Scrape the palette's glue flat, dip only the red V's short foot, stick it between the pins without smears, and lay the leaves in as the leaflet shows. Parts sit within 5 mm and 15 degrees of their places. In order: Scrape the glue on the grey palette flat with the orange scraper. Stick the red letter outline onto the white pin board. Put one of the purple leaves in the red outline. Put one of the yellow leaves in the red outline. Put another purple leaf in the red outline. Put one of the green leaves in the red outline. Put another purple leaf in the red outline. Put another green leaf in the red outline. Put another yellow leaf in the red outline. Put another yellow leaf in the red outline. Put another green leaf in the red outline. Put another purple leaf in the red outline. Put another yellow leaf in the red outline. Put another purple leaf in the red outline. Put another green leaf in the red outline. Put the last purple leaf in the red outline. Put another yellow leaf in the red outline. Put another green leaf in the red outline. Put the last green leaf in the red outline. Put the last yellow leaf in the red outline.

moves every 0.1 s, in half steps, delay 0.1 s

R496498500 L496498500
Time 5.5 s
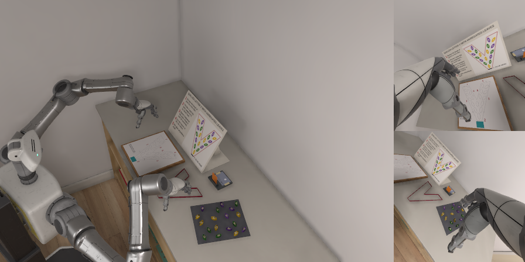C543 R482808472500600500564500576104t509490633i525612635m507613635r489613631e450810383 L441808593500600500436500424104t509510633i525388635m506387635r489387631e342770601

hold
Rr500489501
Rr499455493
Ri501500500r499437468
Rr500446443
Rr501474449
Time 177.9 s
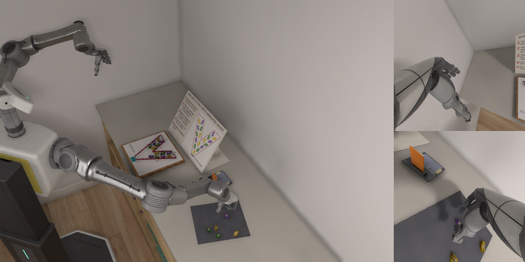C543 R543881506482598490583521552019t516526623i517576624m507547580r490543572e466784455 L378768654500600500472500404104t509510633i525388635m506387635r489387631e284730622

hold
R498498498498500498500
hold
hold
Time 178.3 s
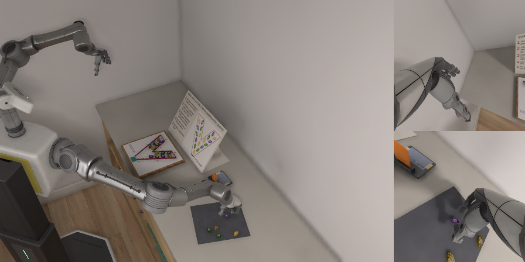C543 R545881504482598490585521549019t516526623i517576624m507547580r490543572e466785455 L378768654500600500472500404104t509510633i525388635m506387635r489387631e284730622

R496514500t500502500i500497500
R498528500500498498500t501506500i501494500
R498532500
R498522500t501506500i501494500
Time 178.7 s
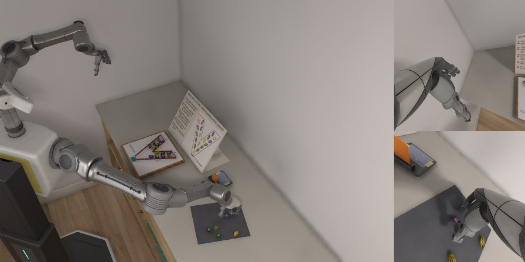C543 R545886505482598489584521550014t516529623i518572624m507547580r490543572e466789456 L378768654500600500472500404104t509510633i525388635m506387635r489387631e284730622

Rt501506500i501494500
R496500500t501506500i501494500
R496498498500498500500t501506500i500494500
Rt501505500i500494500
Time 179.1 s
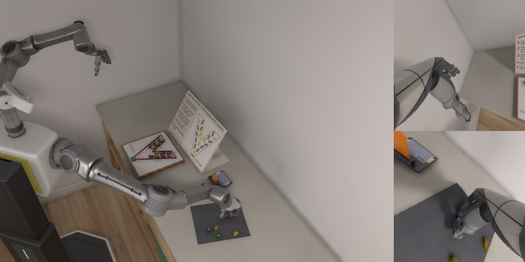C543 R545888505482598489584521550004t517536623i519565624m507547580r490543572e466791456 L378768654500600500472500404104t509510633i525388635m506387635r489387631e284730622

Rt500501499i500499499
Rt500504499i500496498m500500499r500500498
R498496498t500504498m500500497r500500497
R498494500r500500497
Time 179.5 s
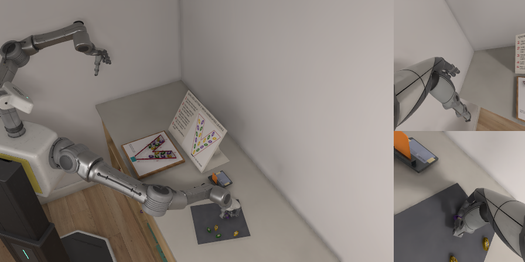C543 R545888505482598489584521550001t518538623i519564624m507547579r490543571e466791456 L378768654500600500472500404104t509510633i525388635m506387635r489387631e284730622

R498490500t500504499m500500497r500500497
R496488498m500500497
R496478498i501497499r500501498
R494468500
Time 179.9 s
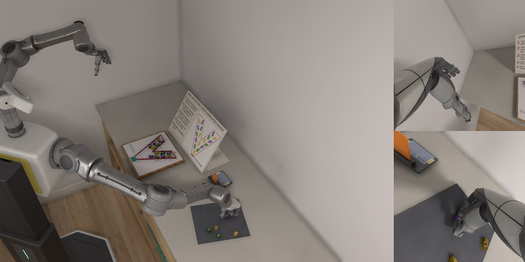C543 R545887505482598489584521550001t518538623i519563624m507547575r490543567e466789456 L378768654500600500472500404104t509510633i525388635m506387635r489387631e284730622

R484460512502494500500
R469458527504486498500
R447464547506476498500
R433472563508468498500
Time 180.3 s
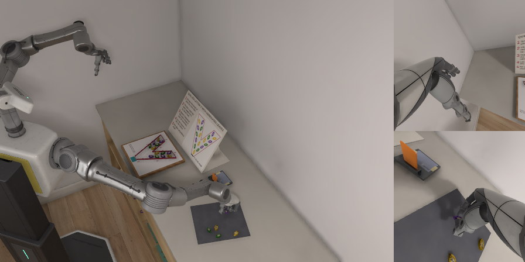C543 R541879509484598490581519556001t518538623i519563624m507547574r490544566e466780453 L378768654500600500472500404104t509510633i525388635m506387635r489387631e284730622

R425480569508462498500e500472498
R423484571508460498500e502480502
R423488573508462500500
R423494571508462500500
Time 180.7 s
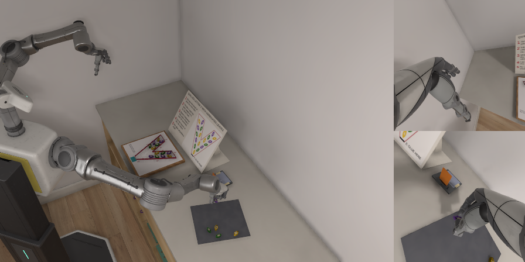C543 R526875523489599491563514576001t518538623i519563624m507547574r490544566e466775452 L378768654500600500472500404104t509510633i525388635m506387635r489387631e284729622

R423492573506462500500
R423494573506462500500
R423494573506460502500
R423494573506460502500
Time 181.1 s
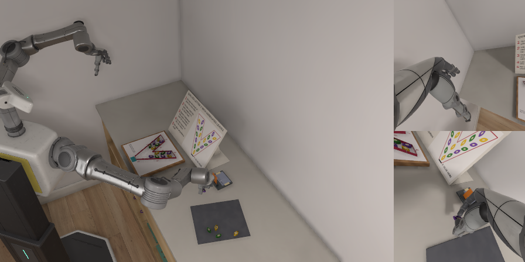C543 R510875538491599492540511591001t518538623i519563624m507547574r490544566e467776455 L378768654500600500472500404104t509510633i525388635m506387635r489387631e284729622

R425494575506460500500
R425496573506462500500
R425496571506462502500
R423496573506460502500
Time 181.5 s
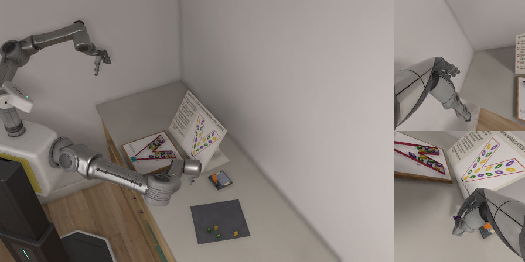C543 R495874553493600493513508599001t518538623i519563624m507547574r490544566e469780461 L378768654500600500472500404104t509510633i525388635m506387635r489387631e284729622

R425496573506460502500
R425498573504462500500
R425498573504462500500
R425498573504460500500
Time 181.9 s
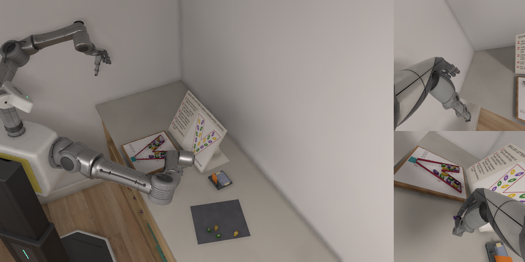C543 R479874569495600494484505599001t518538623i519563624m507547574r490544566e471789469 L378768654500600500472500404104t509510633i525388635m506387635r489387631e284729622

R427496571504460502500
R427496571504462500500
R427498571504462500500
R427500571504462500500
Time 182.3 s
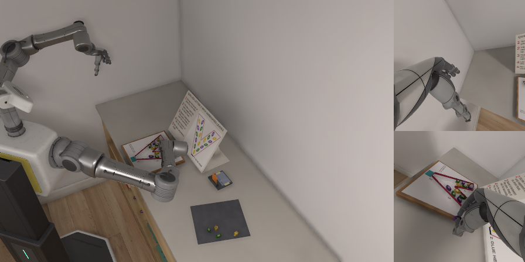C543 R464874584496600495457503590001t518538623i519563624m507547574r490544566e472800482 L378768654500600500472500404104t509510633i525388635m506387635r489387631e284729622

R427500571504462500500
R425498571504462500500
R427498571504462500500
R427500569504462498500
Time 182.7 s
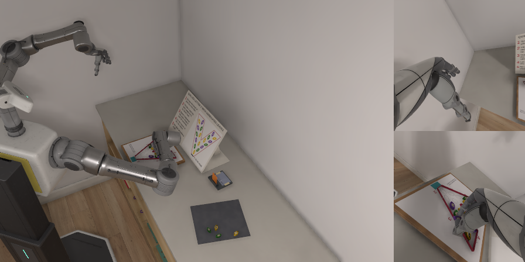C543 R449875598497600497434501575001t518538623i519563624m507547574r490544566e470809499 L378768654500600500472500404104t509510633i525388635m506387635r489387631e284729622

R429502567504462498500
R433502563504464498500
R447504551504472498500
R461508535504480498500
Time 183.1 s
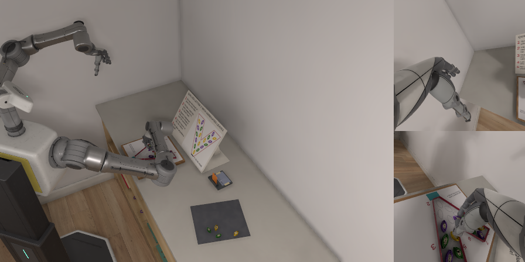C543 R435876612499600499416500554001t518538623i519563624m507547574r490544566e465816517 L378768654500600500472500404104t509510633i525388635m506387635r489387631e284729622

R480504516
hold
R498498498
R498498498
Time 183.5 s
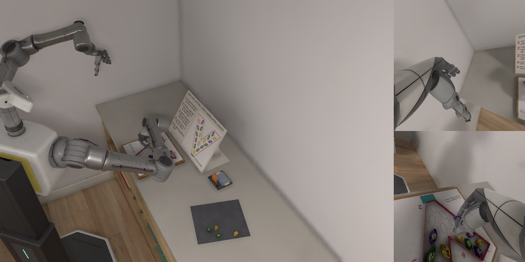C543 R431877616500600500413500549001t518538623i519563624m507547574r490544566e464817520 L378768654500600500472500404104t509510633i525388635m506387635r489387631e284729622

R498500498500500500500
R498504498500498500500
R498510496
R498514496
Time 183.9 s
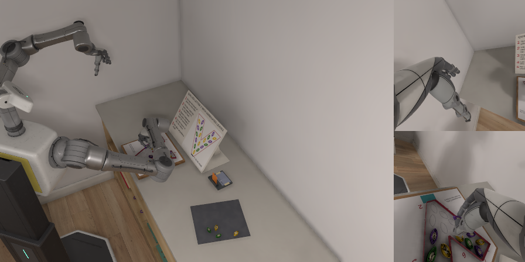C543 R431878616499600500412500548001t518538623i519563624m507547574r490544566e464817520 L378768654500600500472500404104t509510633i525388635m506387635r489387631e284729622

R498518498
R498516498
R498510498
hold
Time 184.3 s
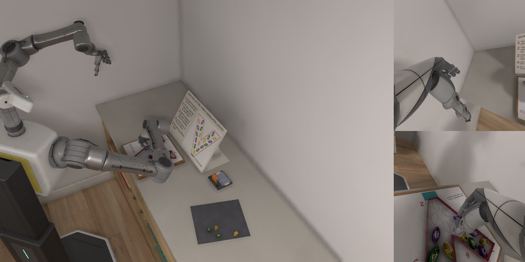C543 R431882615499600500412500548001t518538623i519563624m507547574r490544566e463819520 L378768654500600500472500404104t509510633i525388635m506387635r489387631e284729622

hold
R496498500
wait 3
R498496498t500502499i500498499
R498494498t500501500i500499500
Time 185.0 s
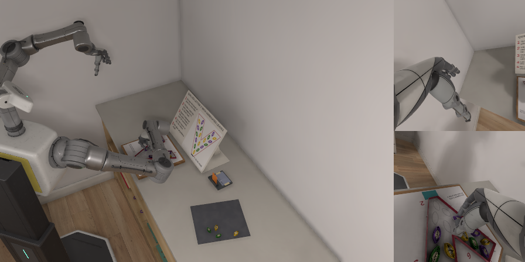C543 R431882615499600500412500548001t518538623i519563624m507547574r490544566e463819520 L378768654500600500472500404104t509510633i525388635m506387635r489387631e284729622

R498492498t500499500i500501500
R498486498
R498476498t500498500i500502500
R500470496t500498500i500502500m500500501r500500501
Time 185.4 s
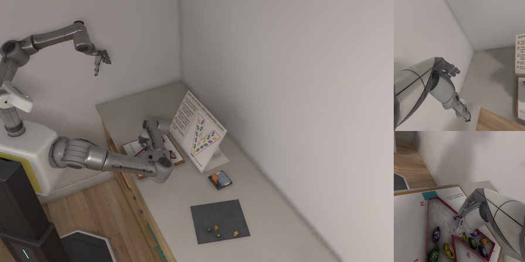C543 R431881615499600500413500548002t517538623i519564624m507547574r490544566e463818520 L378768654500600500472500404104t509510633i525388635m506387635r489387631e284729622

R512474480500508500500t499495500i499505500m500500503r500499503
R529482459498520500500t499492499i499508499m500500504r500499504
R545490433498532500500t498490499i498509499m500500504
R558496417500542500500t499493500r500500502
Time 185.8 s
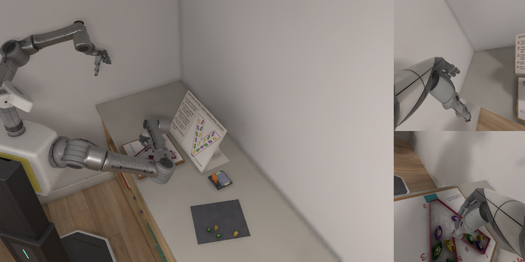C543 R436876610500600499417500556011t517531622i518571624m507547578r490543570e467814509 L378768654500600500472500404104t509510633i525388635m506387635r489387631e284729622

R562500409500546500500m500500502
R564502409498548500500
R564504409498548500500
R564504411498548500500
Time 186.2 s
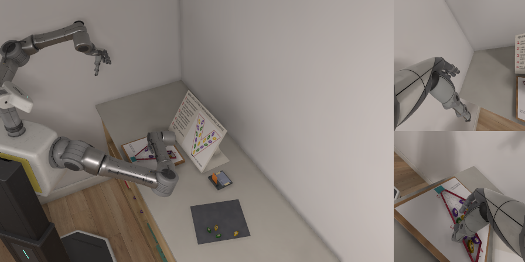C543 R450876592499600499441501581019t516526622i517575623m507547580r490543571e470806485 L378767654500600500472500404104t509510633i525388635m506387635r489387631e284729622

R564504409496550500500
R564504409496552498500
R564504409498552498500
R564504409498552498500e472488415
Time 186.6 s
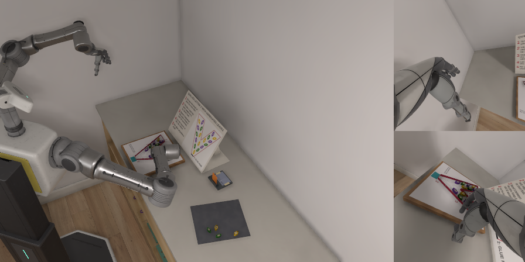C543 R464877573499600497474503596019t516526622i517576623m507547580r490543571e468796466 L378768654500600500472500404104t509510633i525388635m506387635r489387631e284729622

R566504409496554500500
R566504409494554500500
R566504409494554498500
R566504407494556498500
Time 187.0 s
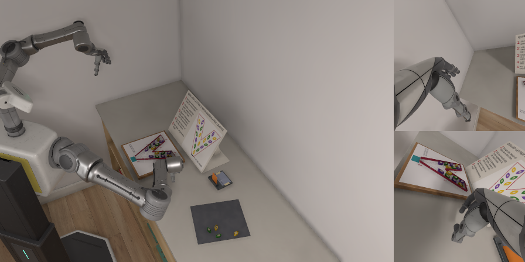C543 R478878555497600495511505599019t516526622i517576623m507547580r490543571e461796449 L378768654500600500472500404104t509510633i525388635m506387635r489387631e284729622

R568504407494558500500
R568504407494558500500
R566504407494558500500
R566504407494558500500
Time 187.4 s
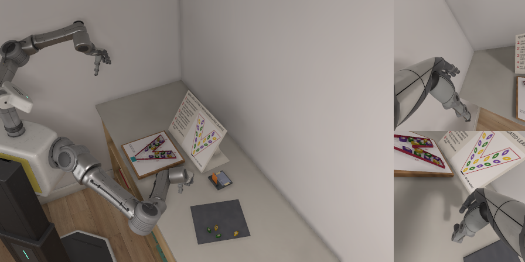C543 R492879536494600494550508586019t516526622i517576623m507547580r490543571e451801437 L378768654500600500472500404104t509510633i525388635m506387635r489387631e284729622

R568502407494560502500
R568502409494562504500
R566502407494562504500
R566502407494562504500
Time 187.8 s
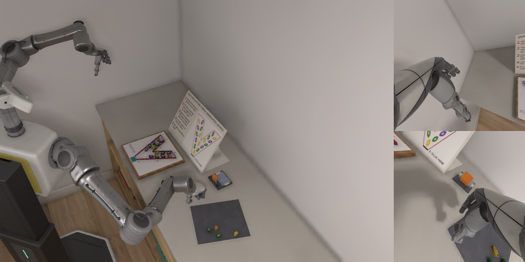C543 R507879518488599495581513557019t516526622i517576623m507547580r490543571e445805432 L378768654500600500472500404104t509510633i525388635m506387635r489387631e284729622

R566502407494564504500
R566502407496564504500
R564504409496564506500
R560504415496562506500
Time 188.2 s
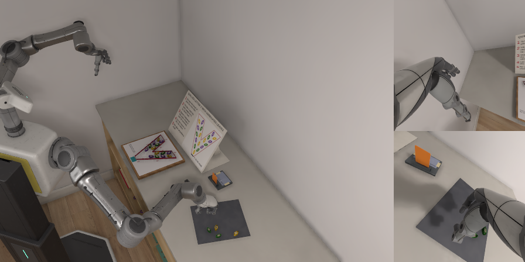C543 R521880499483598499597517516019t516526622i517576623m507547580r490543571e444809432 L378768654500600500472500404104t509510633i525388635m506387635r489387631e284729622

R547506433496550506500
R531508453498536504500
R514506474498518502500
R502502490498506500500
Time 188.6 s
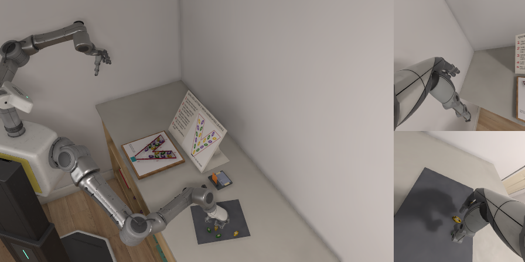C543 R530881487479598504596522484019t516526622i517576623m507547580r490543571e445811435 L378768654500600500472500404104t509510633i525388635m506387635r489387631e284729622

hold
hold
hold
R498516498500498500500t500502500i500499500
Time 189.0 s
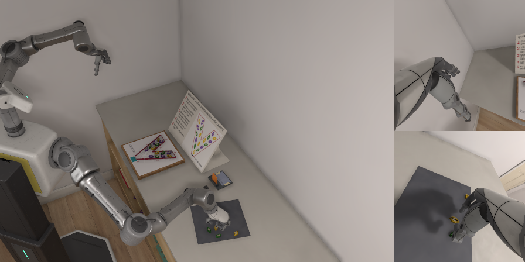C543 R530881487479598504596521483019t516526622i517576623m507547580r490543571e445811436 L378768654500600500472500404104t509510633i525388635m506387635r489387631e284729622

R500532498500496498500t501506500i501495500
R500534500500496498500
R500524500t501505500i501495500
R498512498t501505500i500495500
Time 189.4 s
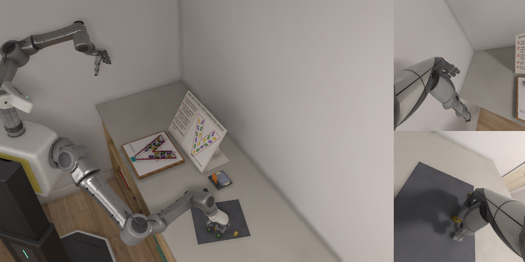C543 R531887487479598503597521485012t516531622i518571623m507547580r490543571e445814437 L378768654500600500472500404104t509510633i525388635m506387635r489387631e284729622

Rt501505500
Rt501505500i500496501
Rt501505500i501496501
Rt501505500i501496500
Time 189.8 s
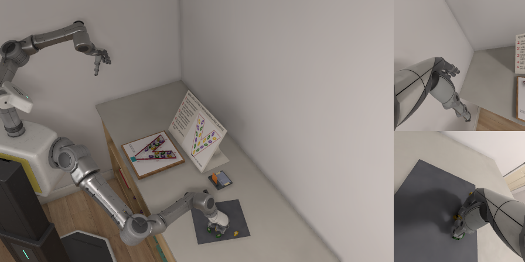C543 R531888487480598503597520485004t517537622i518567624m507547580r490543571e445815437 L378768654500600500472500404104t509510633i525388635m506387635r489387631e284729622

Rt500502500i500495500
R496498500t500503499i500497499m500500499
R496496500m500500497r500500498
R498494500r500500497
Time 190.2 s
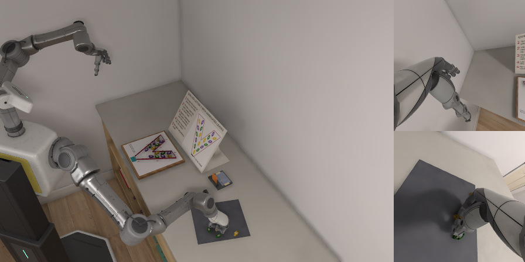C543 R531888487480598503597521485001t518538623i518565624m507547579r490543571e445815437 L378768654500600500472500404104t509510633i525388635m506387635r489387631e284729622

R498488498m500500497r500500497
R498478498t500504499i500497499m500500497r500500497
R496468502500498500500r500501498
R486456516500490500500m500501498e508472490
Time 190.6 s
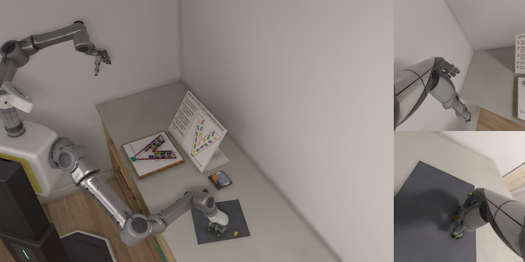C543 R531885487480598503597520485000t518539623i519564624m507547575r490543567e445813436 L378768654500600500472500404104t509510633i525388635m506387635r489387631e284729622

R473450534500478500500r500501499e506466486
R455456559500464498500e504470486
R439466581500452498500
R430476591500446498500
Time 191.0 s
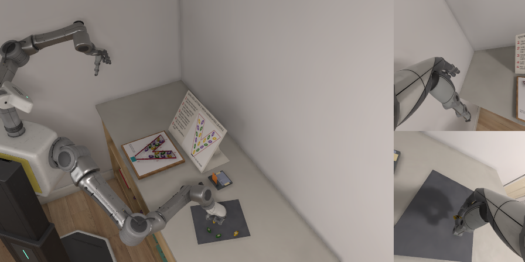C543 R524877496481598499598519504001t518539623i518564624m507548574r490545566e445807433 L378768654500600500472500404104t509510633i525388635m506387635r489387631e284730622

R428482593502446498500
R428488593502446498500
R426492595502446498500
R426492595504448498500
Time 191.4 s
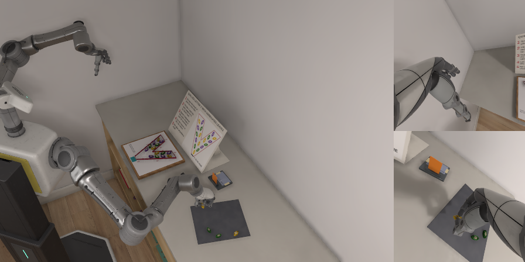C543 R510874515485599492589517541001t518539623i518564624m507548574r490545566e448805434 L378768654500600500472500404104t509510633i525388635m506387635r489387631e284729622

R426492593504448498500
R426494593504448498500
R426496593504450498500e533492539
R426496595506450500500
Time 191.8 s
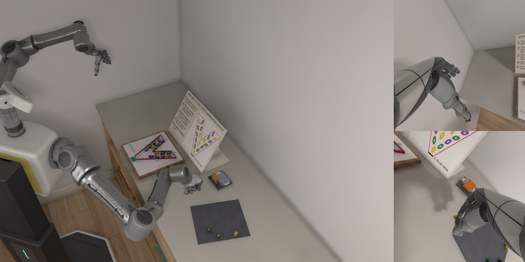C543 R494873534491599489569514571001t518539623i518564624m507548574r490545566e453804440 L378768654500600500472500404104t509510633i525388635m506387635r489387631e284729622

R426496593506450500500
R426498593506452500500
R426498593506452498500
R426498593506454500500
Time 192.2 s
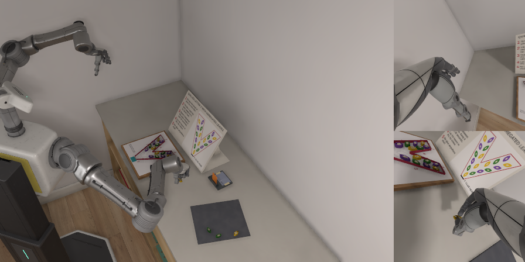C543 R479873553496599489540512591001t518539623i518564624m507548574r490545566e460804451 L378768654500600500472500404104t509510633i525388635m506387635r489387631e284729622

R426496593508454500500
R426498593508454500500
R426498591506454500500
R426498591506456502500
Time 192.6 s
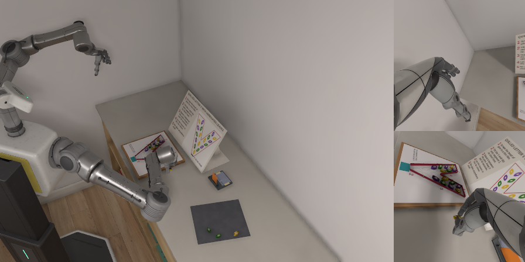C543 R464873572500600492508508599001t518539623i518565624m507548574r490545566e465807466 L378768654500600500472500404104t509510633i525388635m506387635r489387631e284729622

R426500591508456502500
R426502593508458502500
R426502593508458502500
R428504589506460504500
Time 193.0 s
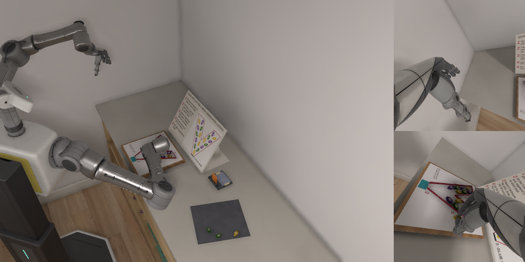C543 R449874591501600496477504597001t518539623i518565624m507548574r490545566e467813485 L378768654500600500472500404104t509510633i525388635m506387635r489387631e284729622

R432508583506462504500
R445512565506472502500
R461514545504482502500
R480508522502490502500
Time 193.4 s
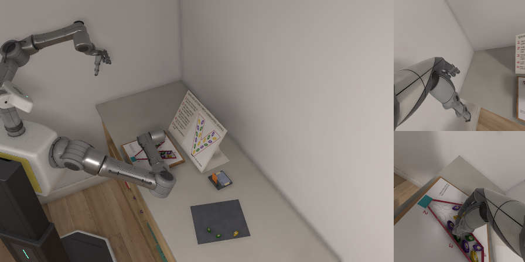C543 R436877607500600499455501589001t518539623i518565624m507548574r490545566e466818501 L378768654500600500472500404104t509510633i525388635m506387635r489387631e284729622

R492500506502496500500
hold
hold
R498504498502498500500
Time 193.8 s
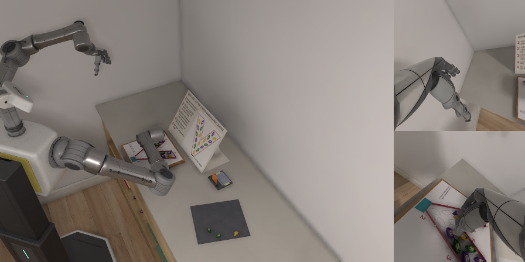C543 R435877608500600500452500588001t518539623i518565624m507548574r490545566e466819502 L378767654500600500472500404104t509510633i525388635m506387635r489387631e284729622

R500510496502496500500
R498516496
R498518498500498500500
R498514498
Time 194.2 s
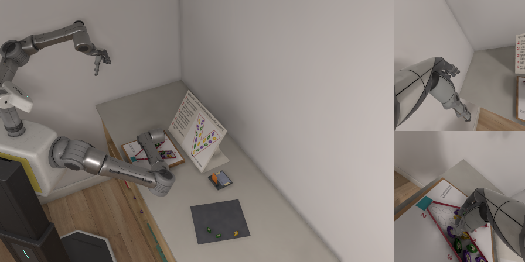C543 R435880608499600500450499587001t518539623i518565624m507548574r490545566e465820501 L378768654500600500472500404104t509510633i525388635m506387635r489387631e284729622

R498508498
R498504498
hold
hold
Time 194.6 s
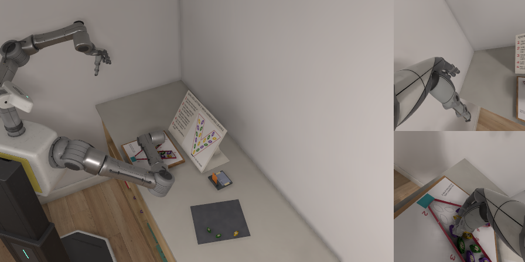C543 R435882608499600500450499586001t518539623i518565624m507548574r490545566e465820501 L378768654500600500472500404104t509510633i525388635m506387635r489387631e284729622

hold
Rt500502499i501498499
R496494498t500499500i500499500
R496490498i500501500
R498486498t500499500
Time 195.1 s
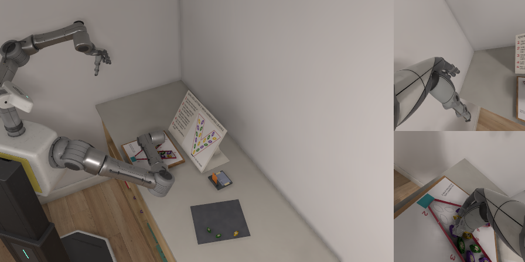C543 R435882608499600500450499587001t518538623i519564624m507548574r490545566e465820501 L378768654500600500472500404104t509510633i525388635m506387635r489387631e284729622

R498478500t500499500i500502500
R500470496500502500500t499496500i499503500m500500501r500500501
R514472480498514502500t499493500i499506500m500500502r500499503
R531480461496528504500t499491500i499508500r500499504
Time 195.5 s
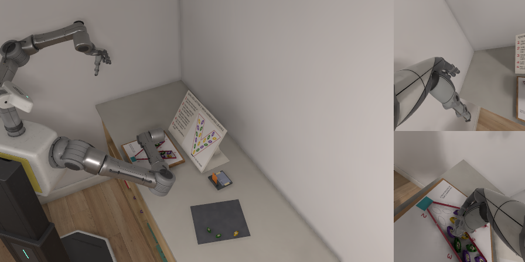C543 R436877607499600500453500588007t517535623i518568624m507548575r490544567e466817499 L378768654500600500472500404104t509510633i525388635m506387635r489387631e284729622

R549492439496546506500t499491500i499508500m500500502r500499504
R561498421496560508500i499504500m500499504
R566502411496566508500
R568502409496566508500m500500503
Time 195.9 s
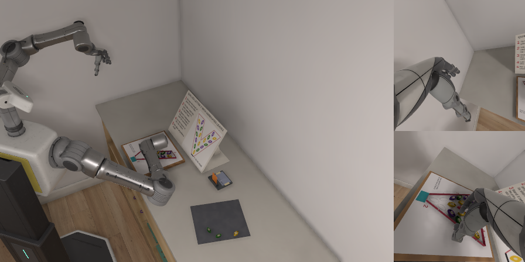C543 R449876592493600498491501600018t516527623i517575624m507547579r490543571e465816480 L378767654500600500472500404104t509510633i525388635m506387635r489387631e284729622

R568504409496566508500r500500501e466514407
R568506407496566506500e460518411
R568506407496566506500e453522419
R568506405496566504500
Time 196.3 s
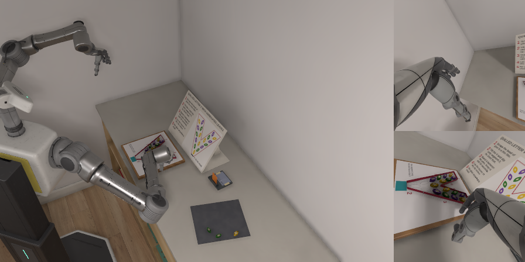C543 R463877573486599501537504593019t516526623i517575624m507547580r490543571e458818461 L378768654500600500472500404104t509510633i525388635m506387635r489387631e284729622

R566504407496566504500
R566504405498566502500
R566504405498566502500
R566506405496566502500
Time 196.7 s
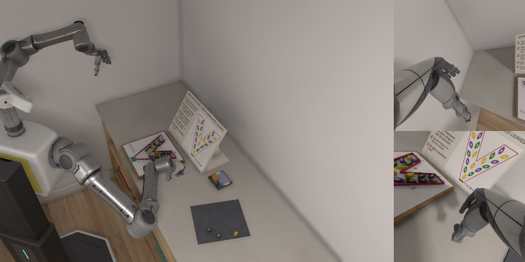C543 R478878555484599507575507566019t516526623i517575624m507547580r490543572e447823447 L378768654500600500472500404104t509510633i525388635m506387635r489387631e284729622

R564506405496566504500
R564504405496566504500
R564504405496566502500
R562502405496566502500e478518492
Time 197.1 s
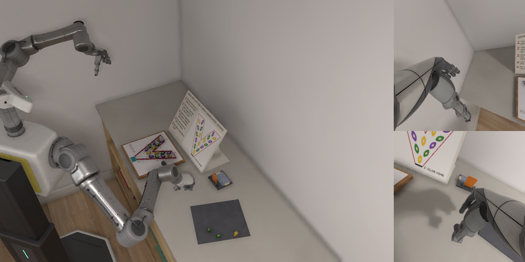C543 R492879536486598512596511524019t516526623i517575624m507547580r490543572e438827441 L378768654500600500472500404104t509510633i525388635m506387635r489387631e284729622

R562502405494566504500e486514496
R562502405494564504500e490514504
R562502405494564504500e496512510
R560502403494564504500e502512514
